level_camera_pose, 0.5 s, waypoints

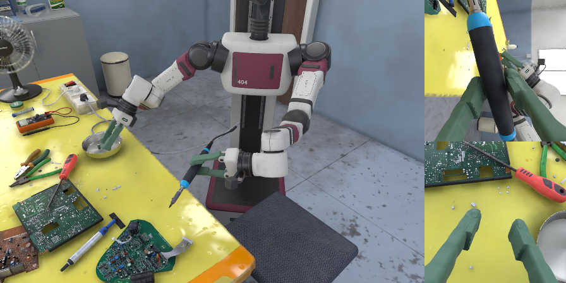R -352 570 813, -53 75 -40, -43 16 89, 36. L -43 532 646, -95 21 23, -24 -96 -12, 23. Camera 703, 0 57 82, 100 1 0
R412643453447575460457516589036 L489633411405521523476404488023

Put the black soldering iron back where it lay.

R434635443474574438453547575036 L486627407403513518483403484000
